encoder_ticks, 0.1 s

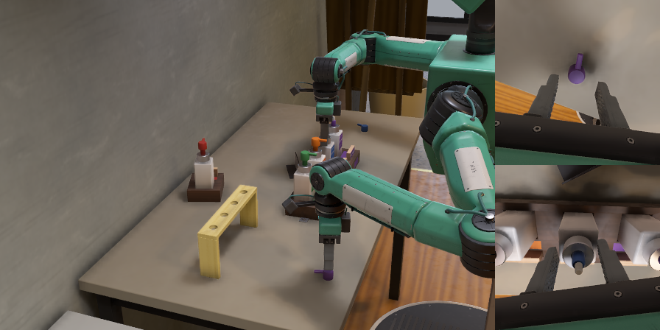R joints 86 22 -85 115 -92 94 -104, 455 -13 132, 0 0 -100, 27 -96 0, 48. L joints 113 115 -122 139 -104 90 -134, 275 471 53, 0 0 -100, 33 -94 0, 46. Torso joints 573. Base. Camera -105 1645 867, 40 -81 -43, -90 -43 -3
3030,2302,1080,3351,1005,3123,866,48,3333,3352,665,3628,865,3072,526,46,573,0,0,2048

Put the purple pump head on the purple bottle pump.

3029,2303,1079,3351,1005,3123,866,25,3333,3352,665,3628,865,3072,526,46,573,0,0,2048
